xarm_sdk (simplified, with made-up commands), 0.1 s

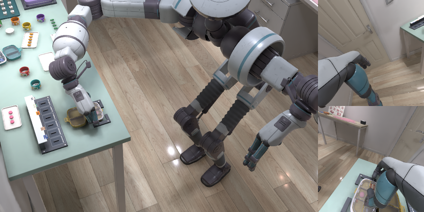R 681 -133 823, -26 7 -96, 27 96 0, 23, tips 24 28 133, 25 89 135, 9 54 92. L 420 511 1088, 0 0 -100, -100 0 0, 119, tips 21 14 152, 30 -130 154, 6 -130 154. Base. Camera 1146 822 2066, -44 -50 -74, -79 62 4
right.set_servo_cartesian([680.6, -133.2, 822.7, -179.8, -15.5, 164.4])
right.set_gripper_position(165)
right.move_thumb(24.1, 28.0, 133.3)
right.move_index(24.9, 88.6, 135.1)
right.move_middle(8.7, 54.4, 92.5)
left.set_servo_cartesian([420.4, 511.4, 1087.8, -180.0, 0.0, -90.0])
left.set_gripper_position(850)
left.move_thumb(21.4, 13.6, 151.9)
left.move_index(29.9, -129.6, 153.6)
left.move_middle(5.8, -130.1, 154.5)
base.move(0.0, 0.0, 0.0)

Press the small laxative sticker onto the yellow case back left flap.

right.set_servo_cartesian([680.6, -132.1, 822.6, -179.6, -14.0, 164.8])
right.set_gripper_position(168)
right.move_thumb(24.5, 27.8, 133.9)
right.move_index(24.9, 88.7, 135.0)
right.move_middle(8.7, 54.4, 92.6)
base.move(-0.1, -0.1, 0.0)
